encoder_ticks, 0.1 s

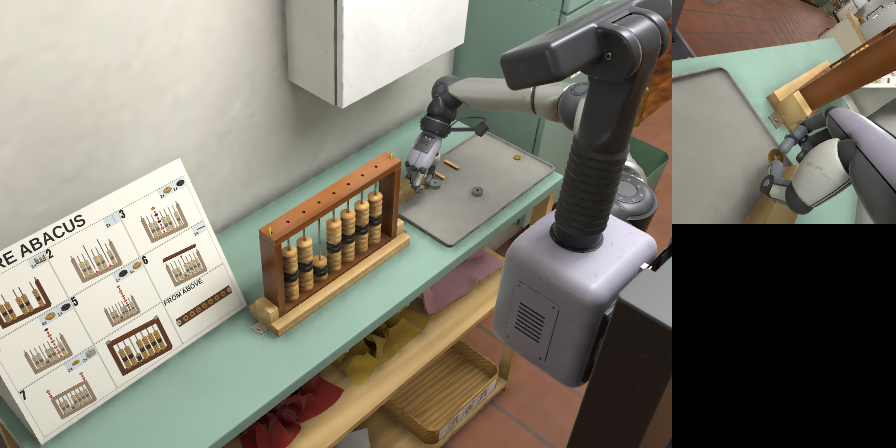R joints 95 54 65 67 -40 -75 -100, 508 -257 55, 0 0 -100, -16 99 0, 5, tips 15 26 90, 15 50 91, 5 38 54, -8 35 49. Torso joints 720. Base. Camera -277 762 1086, 54 -52 -66, -70 -71 0
3129,2665,2788,2808,1588,1192,910,5,15,26,90,15,50,91,5,38,54,-8,35,49,720,0,0,2048

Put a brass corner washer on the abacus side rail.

3188,2722,2772,2919,1569,1282,1071,0,15,29,88,16,46,89,5,38,54,-8,35,49,720,0,0,2048
